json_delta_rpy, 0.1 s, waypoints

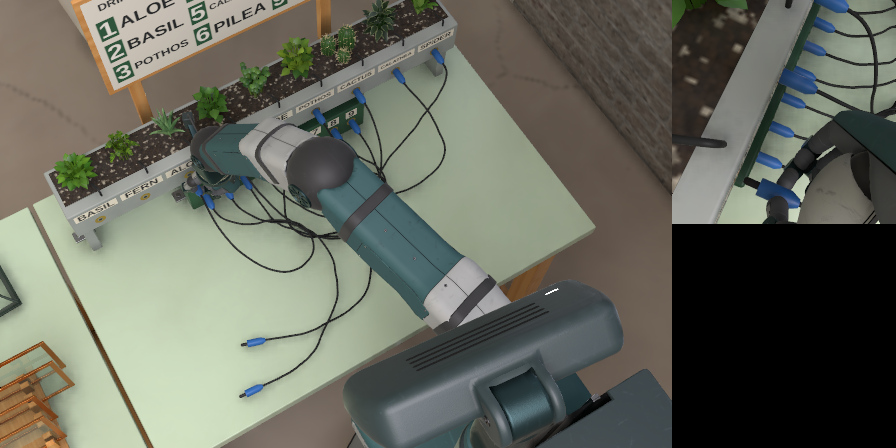R 682 208 118, 30 61 -74, -16 -73 -67, 2, tips 18 33 107, 19 55 109, 6 46 62. Base. Camera -135 363 1684, 36 -20 -91, -50 -87 -1

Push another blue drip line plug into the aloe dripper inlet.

{"arm": {"position": {"x": 9.4, "y": -0.2, "z": -0.2}, "rotation": {"roll": 0.4, "pitch": -1.1, "yaw": 0.7}, "grip": 0.00, "thumb": {"thumb_x": 0.4, "thumb_y": 7.9, "thumb_z": -4.9}, "index": {"index_x": 2.0, "index_y": -10.9, "index_z": -6.7}, "middle": {"middle_x": 0.0, "middle_y": -0.4, "middle_z": 0.4}}, "base": {"forward": -0.2, "left": 0.0, "turn_left": 0.0}}
